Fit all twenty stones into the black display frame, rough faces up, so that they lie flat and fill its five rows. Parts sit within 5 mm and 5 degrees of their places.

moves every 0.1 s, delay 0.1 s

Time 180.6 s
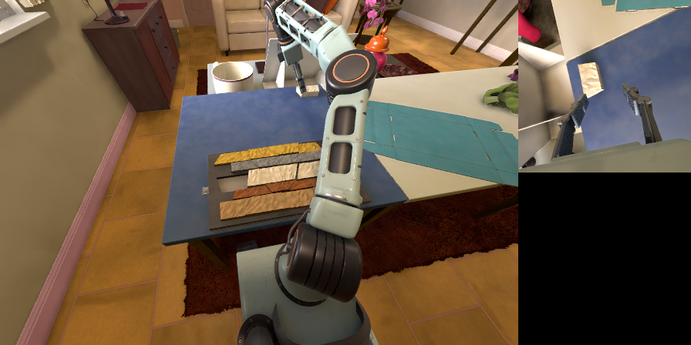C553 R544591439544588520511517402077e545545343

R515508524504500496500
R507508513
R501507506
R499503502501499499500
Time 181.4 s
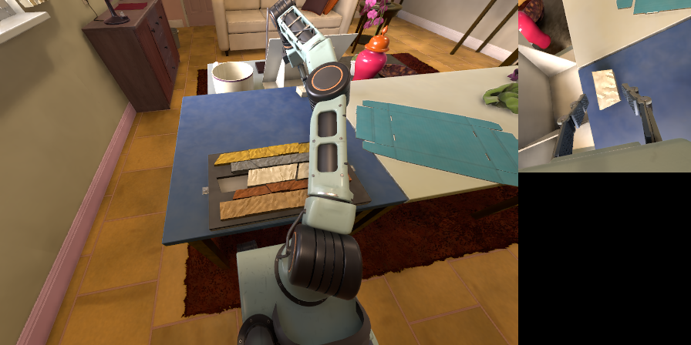C553 R550595448548585523512520403077e537552348

R508520503
R506512503500500500492
R505507502
R502505502
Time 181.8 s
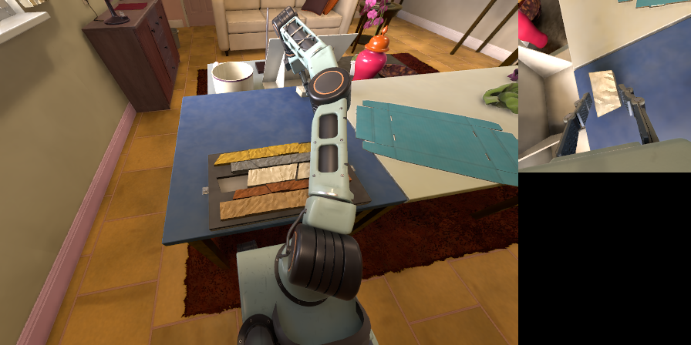C553 R553602449548585523512519403062e539555349

R501502501
R500501500
R500500500500500500480
hold
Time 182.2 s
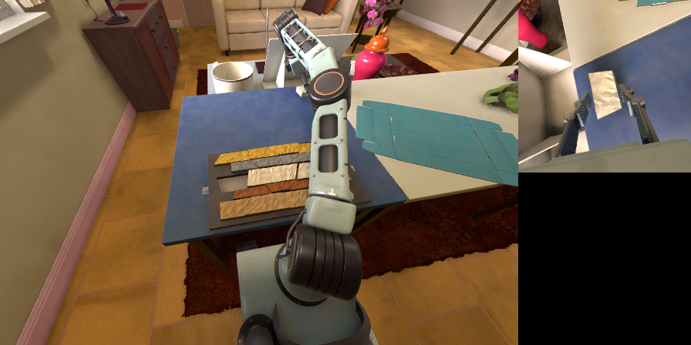C553 R554603450548585523512519403060e540556349

hold
hold
hold
hold
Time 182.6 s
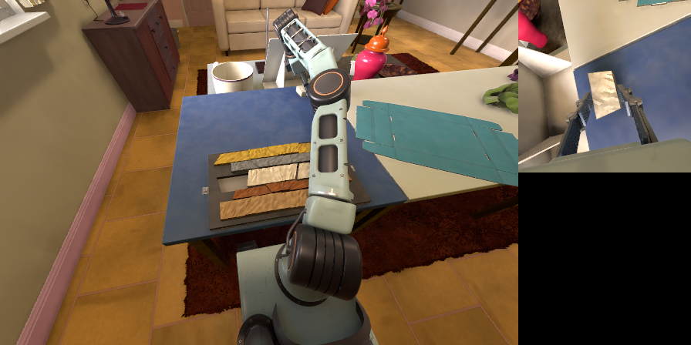C553 R554603450548585523512519403056e540556349

hold
hold
R499496494
R499492487
R500491475
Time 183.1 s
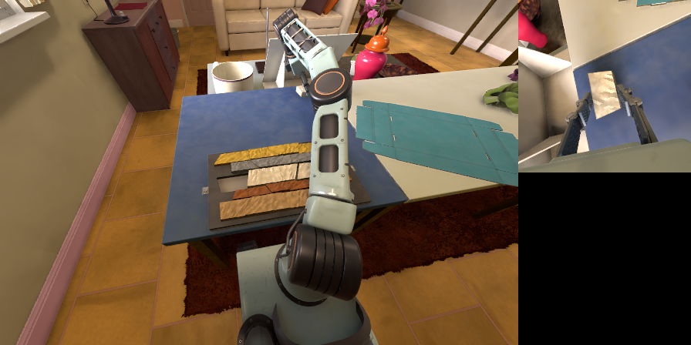C553 R553603449548585523512519403056e541555348

R500494464
R499496460
R499498461
R499501471e519491486
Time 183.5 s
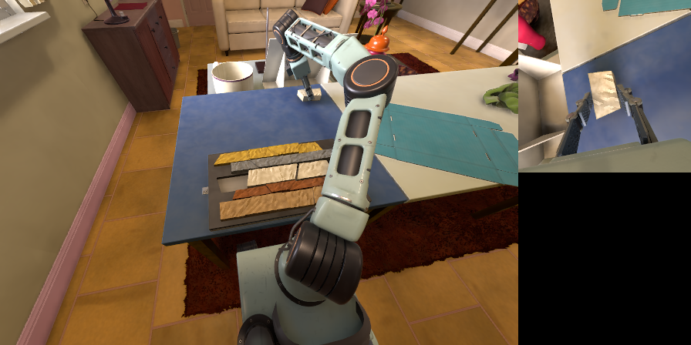C553 R553601435548584524512520403056e557545339

R499504482
R499504492
R499502498
hold
